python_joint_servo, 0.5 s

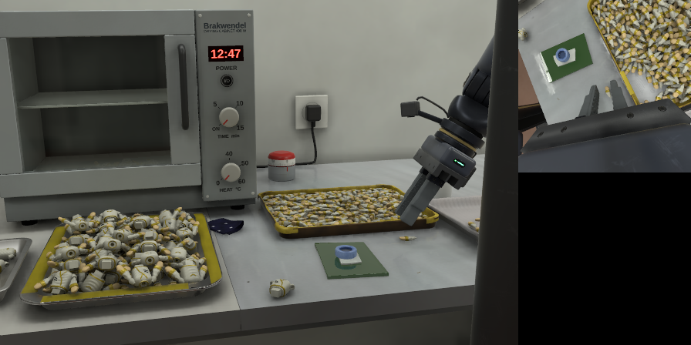R joints -37 45 89 42 52 66, 358 375 45, -29 44 -85, 84 54 -1, 24. Torso joints 416. Camera -444 100 311, 80 55 -24, 56 -83 -2
arm.servo_j([-0.650, 0.779, 1.561, 0.731, 0.906, 1.154])
arm.gripper.move(0.024)
torso.move(0.416)

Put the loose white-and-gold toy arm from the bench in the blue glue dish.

arm.servo_j([-0.662, 0.842, 1.560, 0.770, 0.855, 1.107])
